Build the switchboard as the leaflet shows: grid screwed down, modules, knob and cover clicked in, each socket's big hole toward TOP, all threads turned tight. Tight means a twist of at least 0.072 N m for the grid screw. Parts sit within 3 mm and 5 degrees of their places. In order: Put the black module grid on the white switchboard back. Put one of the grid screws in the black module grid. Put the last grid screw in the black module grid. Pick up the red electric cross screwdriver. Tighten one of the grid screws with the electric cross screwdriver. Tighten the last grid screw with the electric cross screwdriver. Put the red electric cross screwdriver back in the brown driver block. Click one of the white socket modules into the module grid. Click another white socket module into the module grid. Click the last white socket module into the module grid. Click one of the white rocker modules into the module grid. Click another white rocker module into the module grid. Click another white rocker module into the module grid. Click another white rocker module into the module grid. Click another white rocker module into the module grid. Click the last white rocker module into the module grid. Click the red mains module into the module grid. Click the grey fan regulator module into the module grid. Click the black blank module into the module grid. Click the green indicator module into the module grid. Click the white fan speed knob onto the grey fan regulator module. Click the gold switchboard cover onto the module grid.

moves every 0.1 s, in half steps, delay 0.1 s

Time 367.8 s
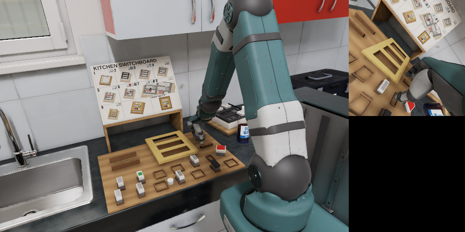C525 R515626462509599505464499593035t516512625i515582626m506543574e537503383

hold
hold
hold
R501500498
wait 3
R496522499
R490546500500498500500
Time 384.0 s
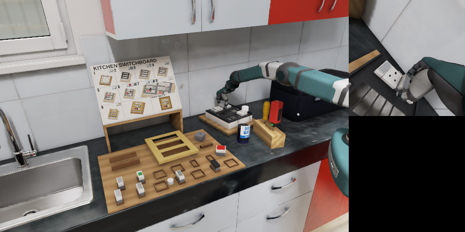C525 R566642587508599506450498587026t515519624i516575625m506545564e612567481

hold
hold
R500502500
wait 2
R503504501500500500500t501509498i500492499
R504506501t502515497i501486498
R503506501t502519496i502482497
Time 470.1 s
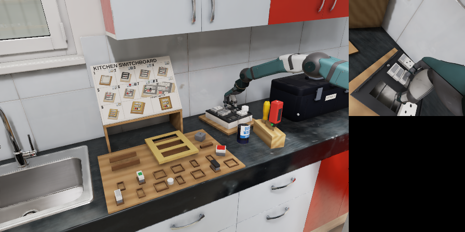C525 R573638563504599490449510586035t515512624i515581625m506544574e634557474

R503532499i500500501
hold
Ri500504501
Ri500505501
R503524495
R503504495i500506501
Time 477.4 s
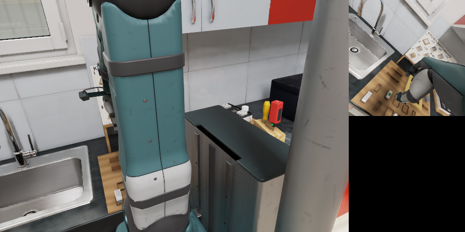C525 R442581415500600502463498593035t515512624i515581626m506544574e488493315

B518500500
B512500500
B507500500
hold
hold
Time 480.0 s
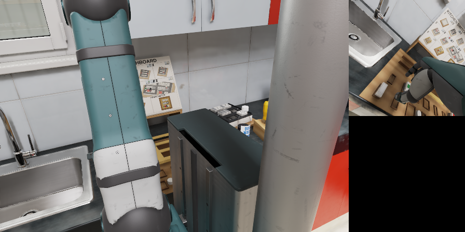C525 R441628414499600502468498595035t515512624i515581626m506544574e468498347

R478578490501492498500
R482570488500492500500
R485552490500494500500
R492528495
hold
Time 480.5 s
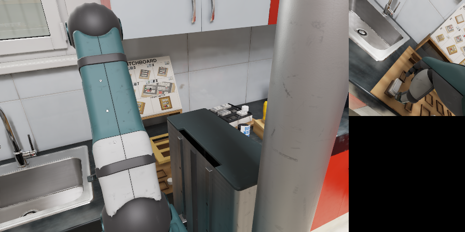C525 R437645411501600502462499592035t515512624i515581626m506544574e460508363

hold
hold
hold
hold
hold
R498514499
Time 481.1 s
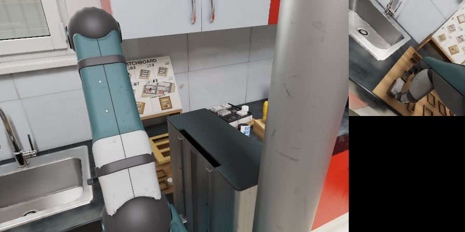C525 R436646411500600502462498592035t515512624i515581626m506544574e459509364

R498528499
R500534500
R500530500
R501518498
hold
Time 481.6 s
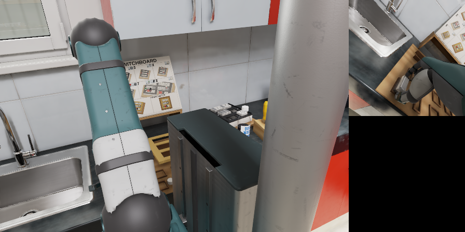C525 R436653411500600502461499592035t515512624i515581626m506544574e457513369

hold
hold
Rt500510500i500490499
Rt500504500i500496499m500500499
Rt500503500i500497500m499500500
Ri500499500
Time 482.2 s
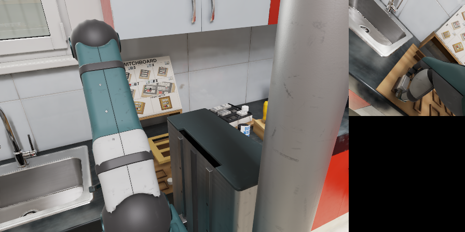C525 R436653411500600502461498592028t515517624i515576625m506544574e457514370

Rt500504500i500494500m500500499
Rt501506499i501493499m501500497
Rt501507499i501493499
Ri501493499m500500497
Rt500507499m500500497
Rm500500497
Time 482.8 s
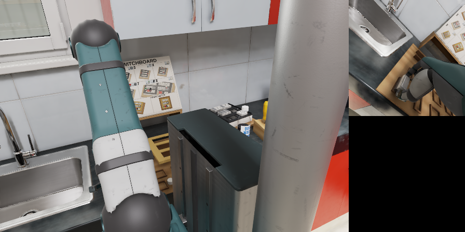C525 R436653411500600502461498592026t515518624i516574625m506544570e457514370

R500496500m500500497
R500488500
R500474500m500500497
R500456500
R499440502
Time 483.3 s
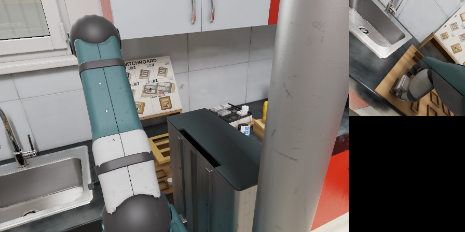C525 R436649411500600502461498592026t515518624i516574625m506544566e457512368

R498428503
R489432524
R476448556
R464466584
R458478597500498500500
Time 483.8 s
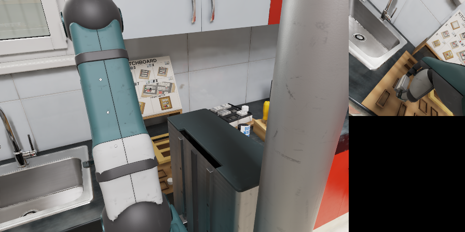C525 R433633419500600502461498592026t515518624i516574625m507544565e462503355

R457484599
R456484598
R456486598
R457486599
R458486597
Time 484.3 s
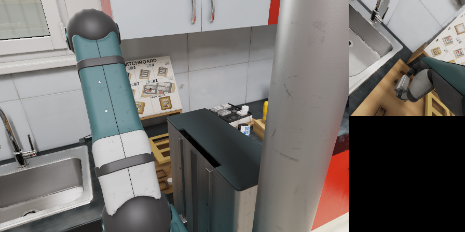C525 R421629445501600501461499592026t515518624i516574625m507544565e458509364

R459486593
R465488580
R474490559
R483494537
R493496515
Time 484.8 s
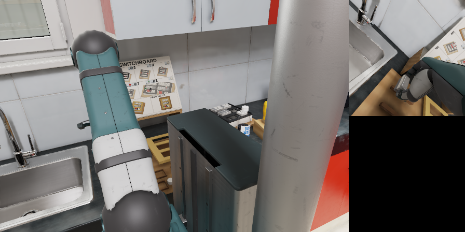C525 R412626465500600501460499592026t515518624i516574625m507544565e454519375

hold
R500498500
hold
hold
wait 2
B499500500
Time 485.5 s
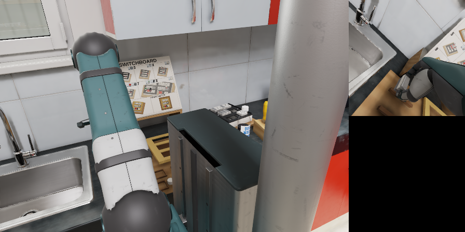C525 R412626466500600502460498592026t515518624i516574625m507544565e453520376

B496500500
B490500500
B484500500
B478500500
B473500499
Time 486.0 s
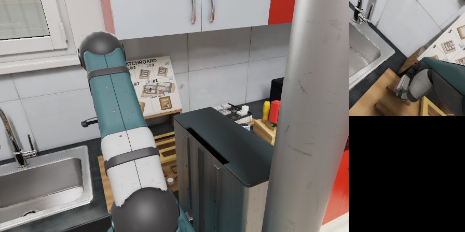C525 R416626468500600502460498592026t515518624i516574625m507544565e457520377

B467500499
B462500499
B457500499
B453500499
B449500499
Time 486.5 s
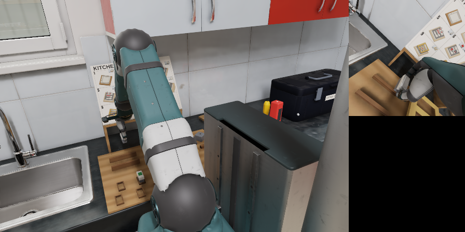C525 R434626476500600502461498592026t515518624i516574625m507544565e473520384

B445500499
B440500499
B437500499
B434500499
B431500499
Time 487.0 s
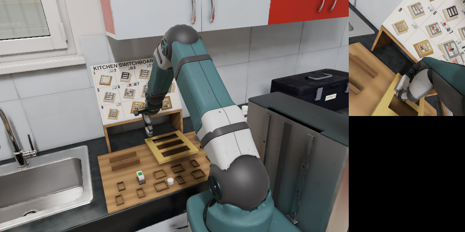C525 R463626488500600502461498592026t515518624i516574625m507544565e501520396

B429500499
B427500499
B425500498
B424500498
B424500498
